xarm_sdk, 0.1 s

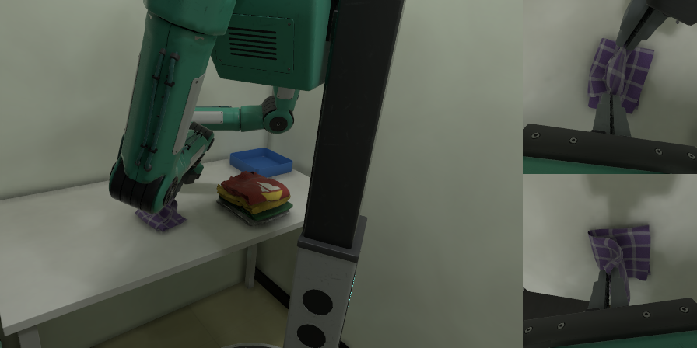R 461 -164 99, -16 40 -90, -46 -84 -29, 4. L 378 -125 101, 39 4 -92, -33 -93 -18, 2. Base. Camera -182 719 603, 29 -88 -38, -93 -35 9
right.set_servo_cartesian([460.7, -163.7, 99.3, -162.3, 18.2, -22.9])
right.set_gripper_position(30)
left.set_servo_cartesian([378.2, -125.2, 101.1, -168.7, -20.3, -23.3])
left.set_gripper_position(17)
base.move(0.0, 0.0, 0.0)

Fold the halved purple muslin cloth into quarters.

right.set_servo_cartesian([466.3, -147.8, 115.8, -165.0, 18.2, -23.0])
right.set_gripper_position(47)
left.set_servo_cartesian([383.4, -109.6, 117.7, -170.4, -20.1, -23.1])
left.set_gripper_position(0)
